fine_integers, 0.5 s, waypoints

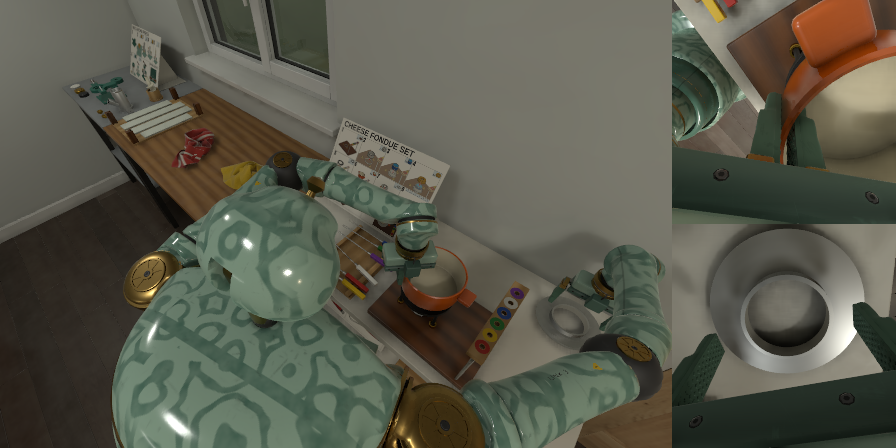R 582 -533 61, 1 0 -100, -23 -97 0, 110. L 404 -112 168, 0 -1 -100, 52 -85 0, 7. Base. Camera -14 -175 824, 57 34 -75, 47 -88 -4
58229,-53321,6053,-31204,3563,-189,10954,40358,-11171,16847,30204,8471,-79,697,0,0,0

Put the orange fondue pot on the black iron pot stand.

58194,-53286,6101,-31208,3563,-196,11000,40375,-11185,16134,30063,8291,221,0,1,-1,0
